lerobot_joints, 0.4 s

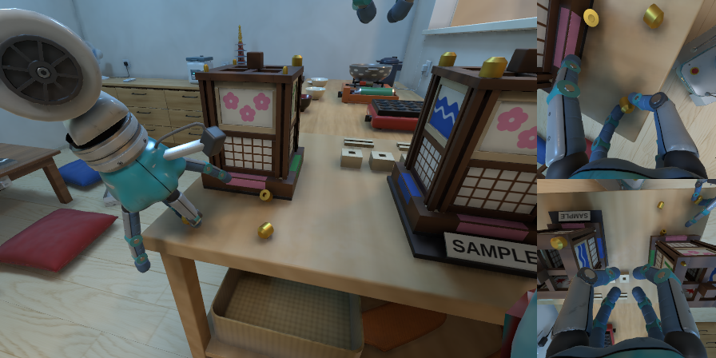R joints 87 103 -64 131 115 -93 62, 308 -366 261, 0 0 -100, 98 -20 0, 27, tips 0 -20 123, 20 0 123, 0 20 123, -20 0 123. L joints 85 10 -86 78 -100 51 -84, 415 -146 21, 6 -42 -91, -99 -15 0, 11, tips 0 12 123, 76 0 122, 0 -12 122, -78 0 121. Torso joints 394. Base. Head -41 30. Camera 146 -59 231, 66 -57 -50, -65 -76 0
{"right_j1.pos": 87.3, "right_j2.pos": 102.8, "right_j3.pos": -63.7, "right_j4.pos": 131.5, "right_j5.pos": 115.4, "right_j6.pos": -93.0, "right_j7.pos": 61.6, "right_grip.pos": 22, "right_thumb_x.pos": 0.0, "right_thumb_y.pos": -20.5, "right_thumb_z.pos": 123.2, "right_index_x.pos": 20.3, "right_index_y.pos": 0.0, "right_index_z.pos": 123.3, "right_middle_x.pos": 0.0, "right_middle_y.pos": 20.2, "right_middle_z.pos": 123.5, "right_ring_x.pos": -20.4, "right_ring_y.pos": 0.0, "right_ring_z.pos": 123.1, "left_j1.pos": 84.7, "left_j2.pos": 9.7, "left_j3.pos": -86.4, "left_j4.pos": 78.4, "left_j5.pos": -99.9, "left_j6.pos": 51.0, "left_j7.pos": -84.2, "left_grip.pos": 9, "left_thumb_x.pos": 0.0, "left_thumb_y.pos": 12.3, "left_thumb_z.pos": 122.8, "left_index_x.pos": 76.1, "left_index_y.pos": 0.0, "left_index_z.pos": 121.9, "left_middle_x.pos": 0.0, "left_middle_y.pos": -12.2, "left_middle_z.pos": 122.4, "left_ring_x.pos": -78.5, "left_ring_y.pos": 0.0, "left_ring_z.pos": 121.0, "t1.pos": 394.2, "forward.pos": 0.0, "left.pos": 0.0, "turn_left.pos": 0.0, "pan.pos": -40.7, "tilt.pos": 29.9}

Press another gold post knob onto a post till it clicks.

{"right_j1.pos": 87.3, "right_j2.pos": 102.8, "right_j3.pos": -63.7, "right_j4.pos": 131.5, "right_j5.pos": 115.4, "right_j6.pos": -93.0, "right_j7.pos": 61.6, "right_grip.pos": 21, "right_thumb_x.pos": 0.0, "right_thumb_y.pos": -20.6, "right_thumb_z.pos": 123.2, "right_index_x.pos": 19.8, "right_index_y.pos": 0.0, "right_index_z.pos": 123.4, "right_middle_x.pos": 0.0, "right_middle_y.pos": 20.3, "right_middle_z.pos": 123.4, "right_ring_x.pos": -20.1, "right_ring_y.pos": 0.0, "right_ring_z.pos": 123.4, "left_j1.pos": 90.3, "left_j2.pos": 0.3, "left_j3.pos": -87.2, "left_j4.pos": 63.0, "left_j5.pos": -90.5, "left_j6.pos": 65.9, "left_j7.pos": -91.4, "left_grip.pos": 0, "left_thumb_x.pos": 0.0, "left_thumb_y.pos": -0.9, "left_thumb_z.pos": 115.3, "left_index_x.pos": 76.8, "left_index_y.pos": 0.0, "left_index_z.pos": 121.5, "left_middle_x.pos": 0.0, "left_middle_y.pos": 6.3, "left_middle_z.pos": 111.2, "left_ring_x.pos": -78.6, "left_ring_y.pos": 0.0, "left_ring_z.pos": 120.9, "t1.pos": 394.2, "forward.pos": 0.1, "left.pos": 0.0, "turn_left.pos": 0.0, "pan.pos": -40.7, "tilt.pos": 29.9}
